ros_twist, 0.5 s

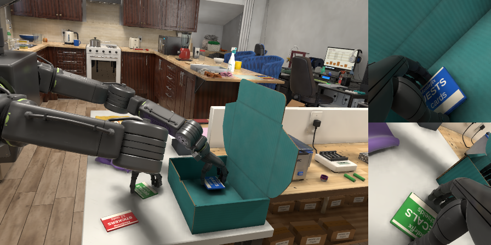R 440 47 796, 1 1 -100, 91 40 2, 72, tips 13 -3 105, 18 82 105, 3 82 105, -11 82 102, -23 82 89. L 676 14 814, 1 0 -100, -100 6 -1, 59, tips 12 -4 104, 17 -75 105, 3 -76 105, -11 -73 102, -23 -72 92. Base. Camera 290 -763 1302, 30 90 -31, 95 -29 9

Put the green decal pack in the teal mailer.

right_twist: {linear: {x: 0.000, y: 0.000, z: -0.004}, angular: {x: 0.00, y: 0.00, z: 0.02}}
right_gripper: {position: 0.072}
right_thumb: {thumb_x: 0.000, thumb_y: 0.000, thumb_z: 0.000}
right_index: {index_x: 0.000, index_y: 0.000, index_z: 0.000}
right_middle: {middle_x: 0.000, middle_y: 0.000, middle_z: 0.000}
right_ring: {ring_x: 0.000, ring_y: 0.000, ring_z: 0.000}
right_little: {little_x: 0.000, little_y: 0.000, little_z: 0.000}
left_twist: {linear: {x: -0.001, y: 0.000, z: -0.016}, angular: {x: 0.00, y: 0.00, z: 0.00}}
left_gripper: {position: 0.044}
left_thumb: {thumb_x: 0.000, thumb_y: 0.000, thumb_z: 0.000}
left_index: {index_x: 0.000, index_y: 0.000, index_z: 0.000}
left_middle: {middle_x: 0.000, middle_y: 0.000, middle_z: 0.000}
left_ring: {ring_x: 0.000, ring_y: 0.000, ring_z: 0.000}
left_little: {little_x: 0.000, little_y: 0.000, little_z: 0.000}
cmd_vel: {linear: {x: 0.000, y: 0.000}, angular: {z: 0.000}}
